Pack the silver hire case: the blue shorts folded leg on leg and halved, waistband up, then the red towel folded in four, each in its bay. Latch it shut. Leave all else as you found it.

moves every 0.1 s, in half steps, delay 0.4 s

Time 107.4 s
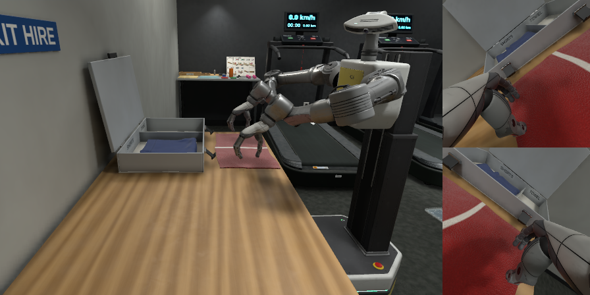C520 R528609617501600500400501495054t513515634i525586636m507586635r488587631e585553702 L532609525500600500600500505054t513484634i525414635m506414635r489414631e593540445

hold
hold
R500500500 L502498501
R502502501 L502500501
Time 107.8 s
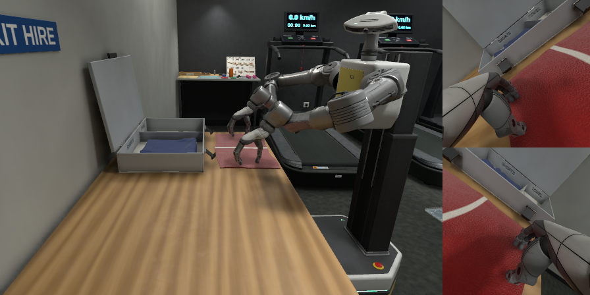C520 R528615617501600500400501495054t513515634i525586636m507586635r488587631e586557702 L532616525500600500600500505054t513484634i525414635m506414635r489414631e593544446

R502504501 L502502501
R503504499
R503506499 L503502499
hold
R502504501500500500500 L500502500
L500502500
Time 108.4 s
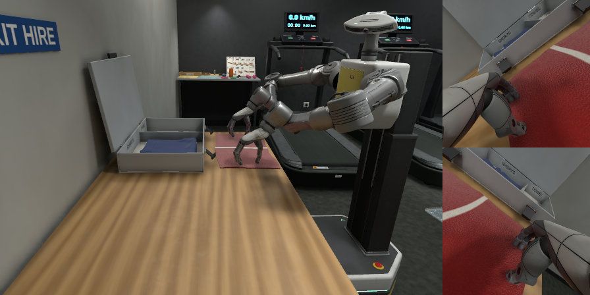C520 R528616617500600500400500495054t513515634i525586636m507586635r488587631e586558702 L532616525500600500600500505054t513484634i525414635m506414635r489414631e593545446

Rm500500501
hold
L502504501
Ri500501500
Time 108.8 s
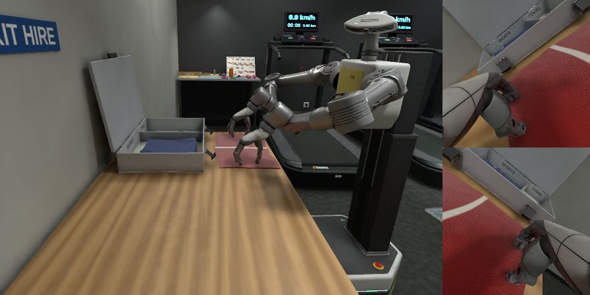C520 R528616617500600500400500495054t513515634i525586635m507586635r488587631e586558702 L532616525500600500600500505054t513484634i525414635m506414635r489414631e593545446

Rt500501501
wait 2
Rt500501500 L501502498
Li501499500
Rt500501499m500501500
L502502501
Rt501504500i500497500m500496500r500497500 Lt501495500i500503500m500503500r500503500
Rt501505500i500495500r500495500 Li500505500m500505500r500505500
Rm500495500r500495500 Lt501495500r500505500
Rt501505500i500495500m500495500r500495500 L503504499t501496500i500505500m500505500r500505500
R503504499i500495500m500495500r500495500 Lt501496500i500505500m500505500r500505500
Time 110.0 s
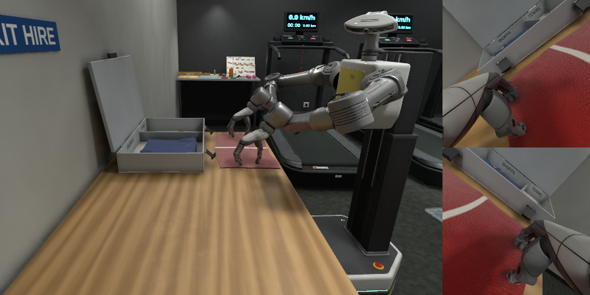C520 R528616617500600500400500495054t513515634i525586635m507586635r488587631e586558702 L532616525500600500600500505054t513484634i525414635m507414635r489414631e593545446

Rt501504500i500495500m500496500r500495500 Lt501496500i500505500r500505500
Rt501504500i500495500m500496500r500495500 Lt501496500i500505500m500505500r500505500
Rt501505500i500495500m500496500r500495500 Lt501496500i500505500m500504500r500505500
Rt501505500i500495500m500496501r500495500 Lt501495500i500505500m500504500r500505500
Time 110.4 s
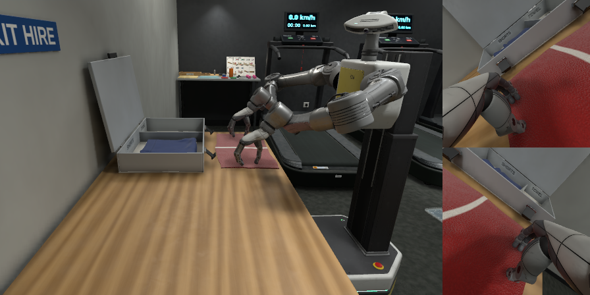C520 R528616617500600500400500495045t513520634i525581635m507580635r489580631e586558702 L532616525500600500600500505045t514480634i525419635m507420635r489420631e593545446

Rt501505500i500494500m500496501r500496500 Lt501495500i500505500m500504500r500505500
Rt501505500i500494500m500495500r500496500 Lt501495500i500506500m500504500r500505500
R502504501t501505500i500494500m500495500r500495500 Lt501495500i500506500m500504500r500505500
Rt501506500i500494500m500495500 Lt501494500i500506500m500504501r500505500
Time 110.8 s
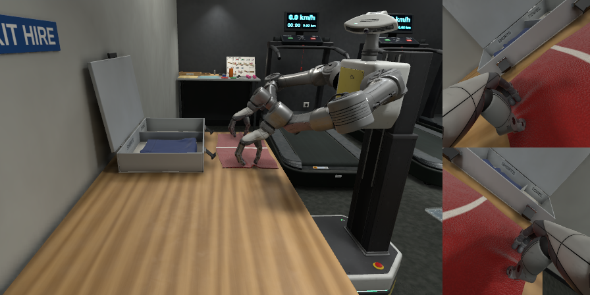C520 R528616617500600500400500495036t514523634i525576636m507576635r489573631e586558702 L532616525500600500600500505036t514477634i525425636m507425635r489427631e593545446

Rt501506500i500493500m500495500r500495500 Lt501494500i500506500m500504501r500505500
Rt501506500i500493500m500495500r500495500 Lt501494500i500507500m500505500r500505500
Rt501506500i500493499m500495500r500495500 L502504501t501494500i500507500m500506500r500505500
Rt501507500i500492499m500495500r500495500 Lt501494500i500507500m500506500r500505500
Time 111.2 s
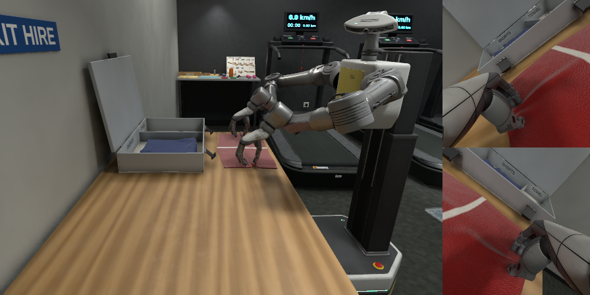C520 R528616617500600500400500495026t515527634i525569636m507570635r489567631e586558702 L532616525500600500600500505027t515473634i525431636m507430635r489433631e593545446

Rt501507499i500493499m500495500r500495500 Lt501493500i500508499m500505500r500505500
Rt501506499i500494500m500495500r500495500 L503504499t501493500i499508499m499506500r500505500
R502504501t501503499i499494500m500495500r500495500 Lt501492499i499508498m499506499r500505500
Ri499499499m500494500r500495500 Lt501497499i499503499m500506500r500505500
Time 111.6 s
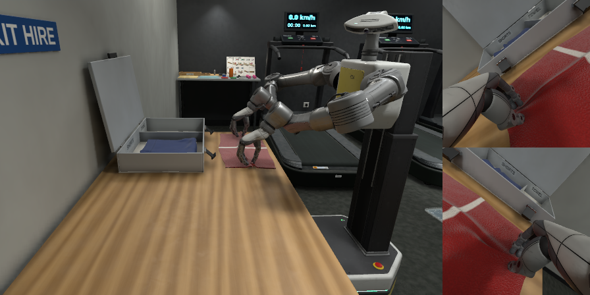C520 R528616617500600500400500495014t515532635i525561636m507564635r489561631e586558702 L532616525500600500600500505014t516467635i525438636m507436636r489440631e593545446

Rm499494499r500495500 Lm500506499
Rm499493499r500497500 L503504499m500507499
Rt501511498i500496499m499497499 Lt501488497i499507498m500503498
R504504500t503524493i498489496m500494497 L503504499t503475492i497513495m499506496
